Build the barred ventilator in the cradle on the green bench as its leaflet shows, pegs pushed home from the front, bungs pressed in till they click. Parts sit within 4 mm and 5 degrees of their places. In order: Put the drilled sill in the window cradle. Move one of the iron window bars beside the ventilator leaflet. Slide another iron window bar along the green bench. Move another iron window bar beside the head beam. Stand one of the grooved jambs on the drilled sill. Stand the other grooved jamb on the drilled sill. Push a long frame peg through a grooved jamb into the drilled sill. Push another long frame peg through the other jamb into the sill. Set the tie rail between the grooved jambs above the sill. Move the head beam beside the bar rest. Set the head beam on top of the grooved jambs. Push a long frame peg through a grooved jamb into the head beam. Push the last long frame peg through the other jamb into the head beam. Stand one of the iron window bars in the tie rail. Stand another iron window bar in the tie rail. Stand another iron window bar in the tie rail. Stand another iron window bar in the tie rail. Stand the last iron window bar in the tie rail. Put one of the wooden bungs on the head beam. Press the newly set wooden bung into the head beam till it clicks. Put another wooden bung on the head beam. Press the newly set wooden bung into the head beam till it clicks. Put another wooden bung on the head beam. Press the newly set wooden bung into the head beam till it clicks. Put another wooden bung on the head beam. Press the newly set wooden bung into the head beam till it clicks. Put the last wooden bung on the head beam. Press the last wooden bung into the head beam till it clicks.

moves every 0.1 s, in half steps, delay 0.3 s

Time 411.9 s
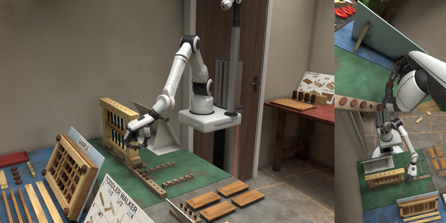C516 R455657633484599499405484472007t525545654i526584657m509562597r486558587l469557578e532529715

R472410545498506500500
R477414560500508498500
R479422570500508498500
R482432578500508496500
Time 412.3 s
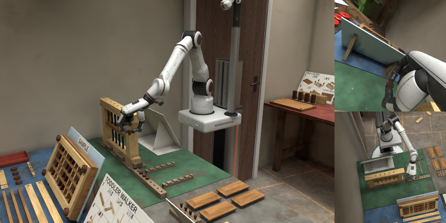C516 R447636636483599498405483475007t524545654i526584657m509562597r486558587l469557578e535523725

R483442587501510494500
R483454593503510494500
R480462598503510494500
R482472601501510494500
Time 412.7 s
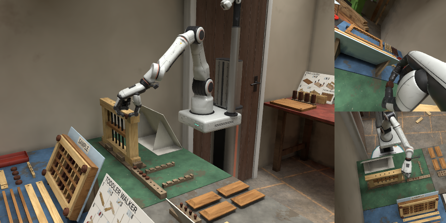C516 R443619651485599498403485480007t524545654i526584657m509562597r486558587l469557578e541517738

R483478603501512494500
R484494599503512494500
R487512587502510496500
R493532560502508498500
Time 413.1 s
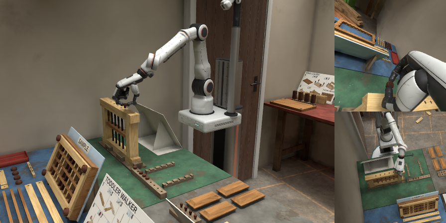C516 R439611671489599499401489487007t525545654i526584657m509562597r486558587l469557578e547514750

R499540528502504498500
R501530508
R500510502
hold
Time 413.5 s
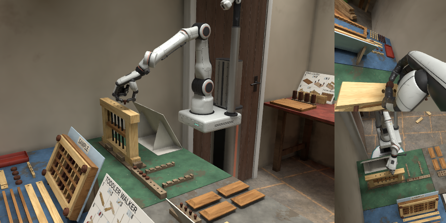C516 R437613689492600499400492495007t524545654i526584657m509562597r486558587l469557578e551513755

hold
R500502502502500502500
R500508502
R500512500502500500500
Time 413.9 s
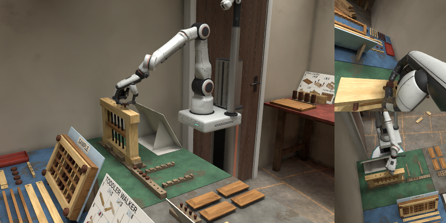C516 R437617690492600500400493495007t524545654i526584657m509562597r486558587l469557578e550513754

R500510500502500500500
R500508500
R502506502
R502504502
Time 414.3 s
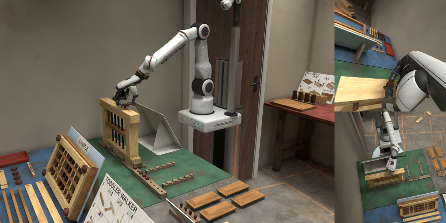C516 R437619690492600501400492495007t524545654i526584657m509562597r486558587l469557578e549514753

R500502502
hold
hold
R502498502
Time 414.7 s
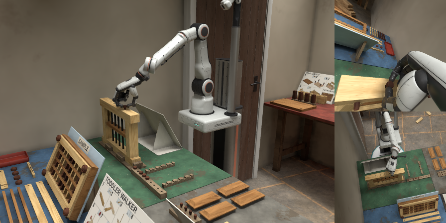C516 R436620690492600502400492495007t524545654i526584657m509562597r486558587l469557578e548514753

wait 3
R500500502t501505498i500495497
R500502502t501509497i501491496m500501498r499501498l501501499
R502504502t502511496i502489495m500501496r499501496l501501497
R502508500m500500496
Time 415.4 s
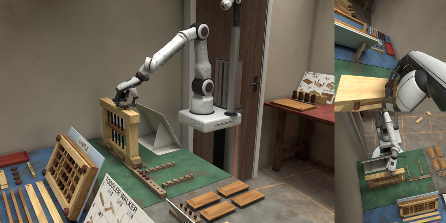C516 R436620690492600502400492495007t524545654i526584657m509562597r486558587l469557578e548514753

R502510500m500500496r500501496l500501497
R500512502t501511496m500501497
R500516502m500501497r500501497l500501498
R502518502
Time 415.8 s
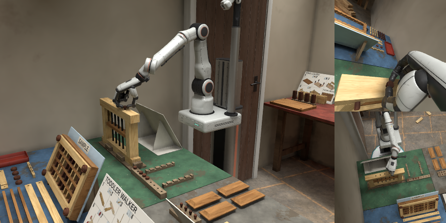C516 R436622690491600502400492495005t525546654i526583656m509562593r486559583l470558575e548514752

hold
hold
R502504502t501507498i501492497r500501499
R502496502t500502499i500497499r500501500
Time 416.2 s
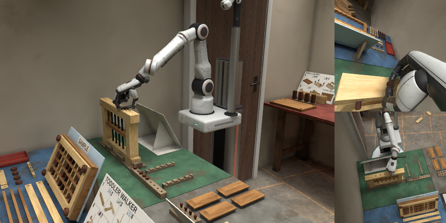C516 R436623690491600502401491495006t525547653i526583656m509563589r486560580l469559573e547514752

Rt500499500i500501500r500499500
R500496502r500499500
R502484502t500499500i500502500
R504472502t500498499
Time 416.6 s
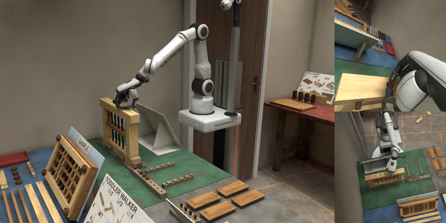C516 R436623690492600502400492495007t525545654i525584657m509563589r486560580l469559573e547514752

R502472502499500492500t500496500i500503499
R498482504498500482500t500498500i499505499m500499506r500500504l501498503
R496492502498500486500t500500501i499504500m500498510r500499505l501496505
R498496502499500494500m500498510r500496506l501498507
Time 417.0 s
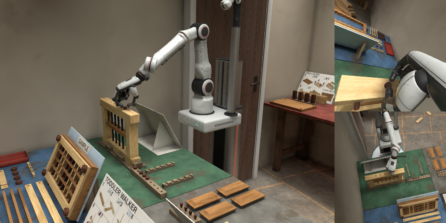C516 R437619690492600502400492495010t525543653i525586657m509563589r486559580l469559573e548514753

Rm500500508r500498508l500499504
Rm500501506l500500503
Rt500504500i500498500m500501504r500501506l501499505
Rt500505500i501495500
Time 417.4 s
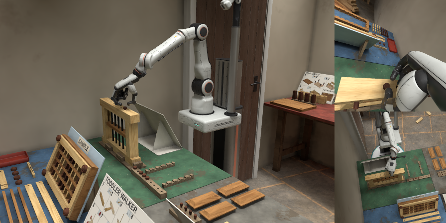C516 R437617690500600501400501495012t525542654i525590656m509561600r486556587l470556579e547514753

hold
Rt500503500i501495500
Ri500495500
Rt500502500i500495500
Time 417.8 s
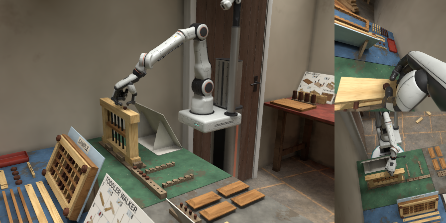C516 R437617690500600501400500495007t525546654i525587656m509562605r486557594l470555584e547514753

Rt500503500i500495500
Rt500503500i501495500
Rt500504500i501495500
Rt500504500i501495500
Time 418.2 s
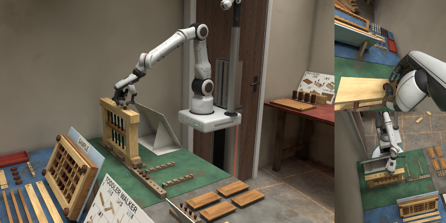C516 R437617690500600501400500495002t525549654i526582657m509562605r486557594l470555584e547514753

Rt500504500i500496500
Rt500504500
Rt500504500
R502504502t500504500
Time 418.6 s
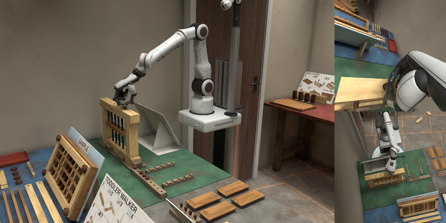C516 R437617690500600501400500495000t525554655i527576657m509562605r486557594l470555584e547514753

R502510502t500501499i501497499r500500499
R502514500t500501498i501496498m500500497r499500496l500501497
R502514500m500500495
R502518502t500502499r500500496l501501496
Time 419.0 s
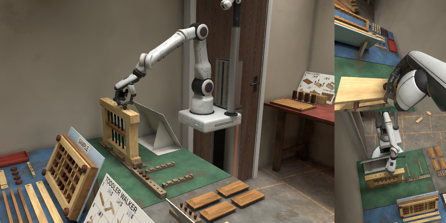C516 R437618690500600501400500495000t525557655i526575658m509562605r486557594l470555584e547514752

R504522502t500504499i500497499m500500496r500501497l501501497
R503528504t501508497i501493497m500500496r500501497l500501497
R503532504t502510497i502491496m500500496r500501496l500501497
R503530504t502510497m500500496r500501496l500501497
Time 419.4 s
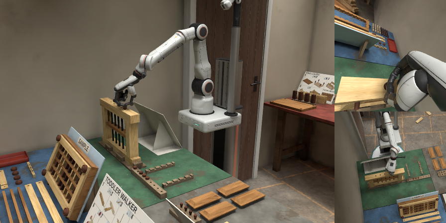C516 R436619690500600500400500495000t524556653i527573656m509562600r486557589l470556580e546514752

Rm500500496r500501496l501501497
Rm500500496r500501496l500501497
Rm500501496l500501497
R502520500t501509497r500501498
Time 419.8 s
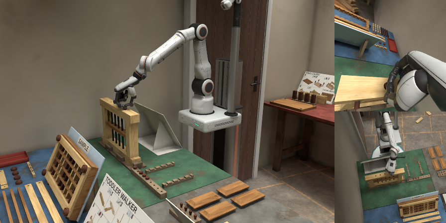C516 R437621690500600500400500495000t525557653i529572654m509562595r486558584l469558576e546514752

R502508500t500503499i499497499m500500502r500500502l501499501
R504490500t500492502i498509501m500499508r500499506l501498505
R502460498t500485502i497518502m499501511r500498511l501497509
R503432492t500485501i497518501m499500509
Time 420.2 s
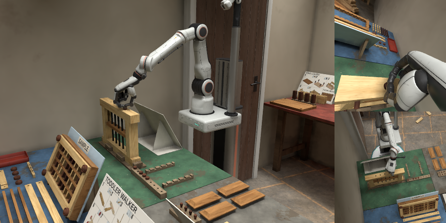C516 R437621690500600500400500495000t525557653i529572655m509563590r486559581l469559573e546514752

R511438459502496500500m500499507r499500506l500499505
R519464426502492500500m500500503
R524500404502490502500m500500502r500500501l500500502
R524520398502490504500
